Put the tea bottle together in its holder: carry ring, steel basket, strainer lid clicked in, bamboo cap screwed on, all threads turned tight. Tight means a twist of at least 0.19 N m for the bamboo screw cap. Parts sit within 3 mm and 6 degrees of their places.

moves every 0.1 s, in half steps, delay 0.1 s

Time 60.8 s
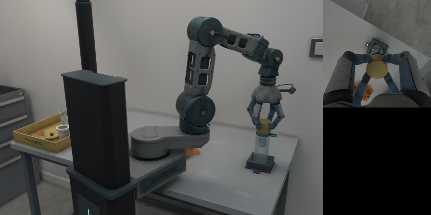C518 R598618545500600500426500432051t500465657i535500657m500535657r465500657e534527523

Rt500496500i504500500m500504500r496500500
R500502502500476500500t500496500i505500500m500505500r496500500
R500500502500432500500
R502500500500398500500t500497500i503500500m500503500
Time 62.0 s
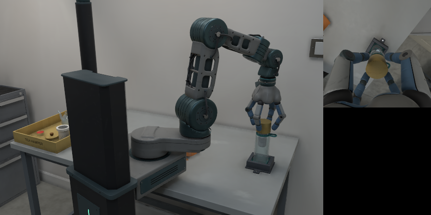C518 R598619545500600500587500450063t500459657i541500657m500541657r458500657e537527516

R500500500500388500500
R500500500500388500500
R500500500500388500500
R500500500500388500500
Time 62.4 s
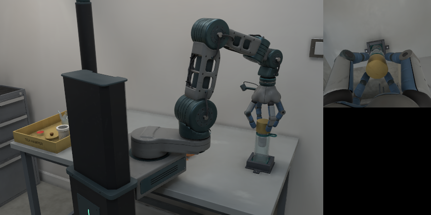C518 R598619545500600500598500520063t500459657i541500657m500541657r458500657e537527514

R500500500500388500500
R500500500498388500500
R500500500498388500500e507504488
R500500500500388500500
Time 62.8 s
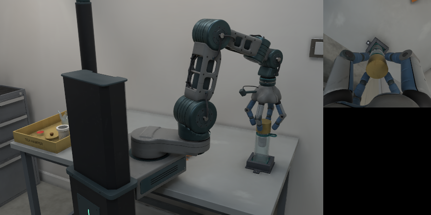C518 R598619545500600500552500585063t500459657i541500657m500541657r458500657e538528513

R498500499500388500500
R499500502500388500500
R500500502500388500500
R502500500500388500500
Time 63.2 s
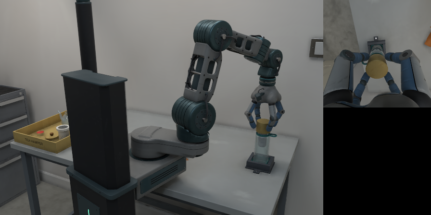C518 R597619545500600500473500596063t500459657i541500657m500541657r458500657e539529511

R500498500500388500500
R498500500500388500500t500504500i496500500m500495500r505500500
R500500500500388500500
R500500500500410498500t500504500m500495500
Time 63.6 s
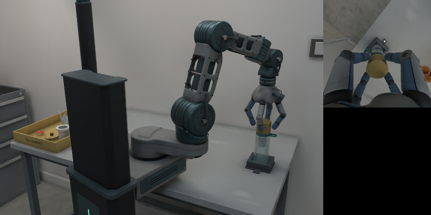C518 R597619545499600500407499536058t500462657i539500657m500538657r461500657e540529510

R500500500500452498500t500504500i496500500m500495500r505500500
R500500500500510500500t500504500i496500500m500499500r505500500
R500500500500568500500t500504500i496500500
R500500500500602500500t500501500i498500500m500496499
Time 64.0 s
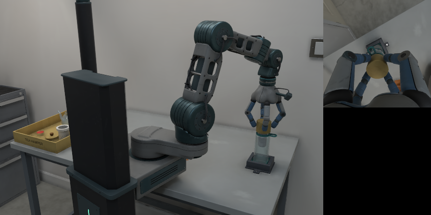C518 R598619545500600500407500536053t500465657i537500658m500537658r465500658e539529510

R500500500500612500500t500503499i493500498m500490497r507500498e500500500
R500502500500612500500t500507498i488500496m500486496r511500496
R500500500500612500500t500508497i487500495m500486495r512500495
R500500500500614500500i488500496
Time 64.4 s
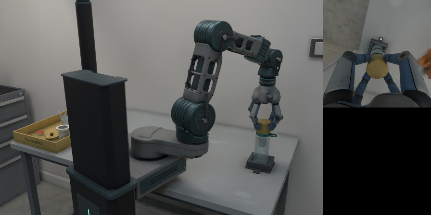C518 R598619545500600500454500589051t500465657i536500657m500535657r466500657e539529510

R500500500500614500500r511500496
R500500500500612500500
R500500502500612500500m500488496
R500500502502612500500e499500502
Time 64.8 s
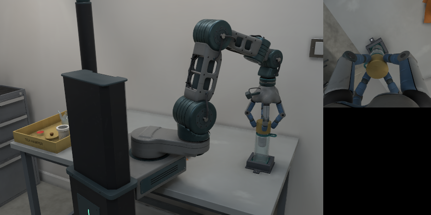C518 R598619545500600500534500594050t500465657i536500657m500535657r466500657e539528512

R500500500502612500500
R500500498500612500500
R500500502500614500500
R500500502500614500500
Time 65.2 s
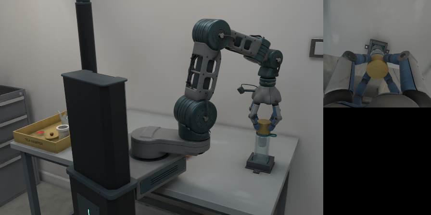C518 R598619545500600500596500529051t500465657i536500657m500535657r466500657e538528514

R500500500500612500500
R500500500500612500500e497498505
R500500500500612500500
R500500500502612500500
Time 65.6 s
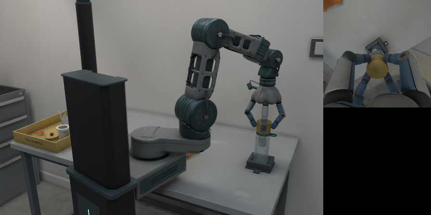C518 R598619545500600500586500449051t500465657i536500657m500535657r466500657e538527516

R500500502502614500500
R500500500500614500500
R500500500500612500500
R500500500500612500500e495498512
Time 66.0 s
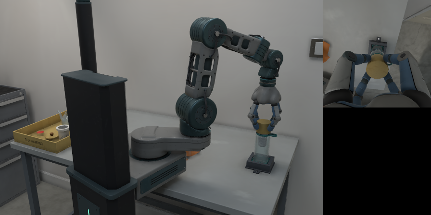C518 R598619545500600500530500405051t500465657i536500657m500535657r466500657e536527518

R500500500500612500500
R500500500500612500500
R500500500500612498500
R500500500500590498500t500503499i494500498m500494498r506500498
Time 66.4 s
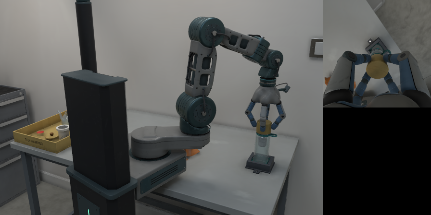C518 R597620545500600500442500418051t500465657i536500657m500535657r466500657e535527523

R500500500500548500500t500499500i500500501m500499500r499500500
Rt500498500i502500500m500502500r498500500
R500500500500502500500t500496500i504500500m500504500r496500500
Rt500496500i504500500m500504500r496500500
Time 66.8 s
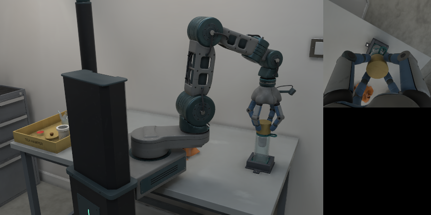C518 R597619545500600500426500433055t500463657i538500657m500537658r463500657e534527524

Ri503500500
R500500500m500503500r497500500
R500500500500492500500t500499500i501500500
R500500500500454500500r498500500e505500486
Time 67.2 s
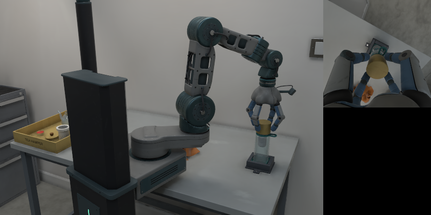C518 R597620545500600500426500432062t500460657i541500657m500540658r460500657e534527524

R500500500500414500500t500499500
R500500500500394500500
R500498500500392500500
R500498500500390500500
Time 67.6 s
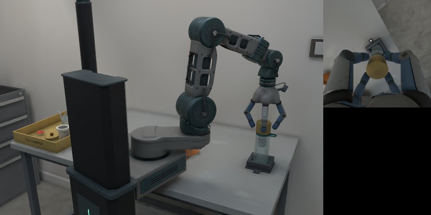C518 R597620545500600500479500402064t500459657i541500658m500541658r459500657e535527521

R500500498500390500500
R500502500500390500500e507502480
R500500502500390500500
R500500500500392500500
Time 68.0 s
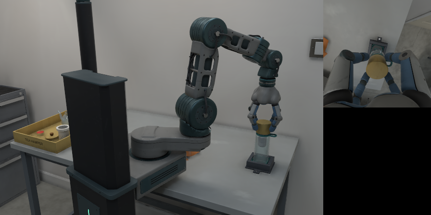C518 R597620545500600500556500417064t500459657i541500658m500541658r459500657e536527518

R500500500500392500500
R500500500500390500500
R500500500500390500500
R500500500500390500500
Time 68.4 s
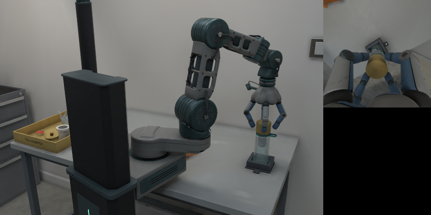C518 R597620545500600500599500483064t500459657i541500658m500542658r459500657e537527515

R500500500500390500500
R500500498498392500500
R500500500498392500500
R500500502500390500500e507506488
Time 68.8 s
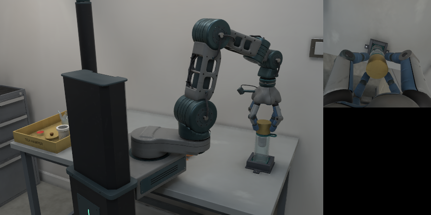C518 R597620545500600500581500559064t500459657i541500658m500542658r459500657e538528513

R500500500500390500500
R500498498500390500500
R500498502500390500500
R500500502500390500500
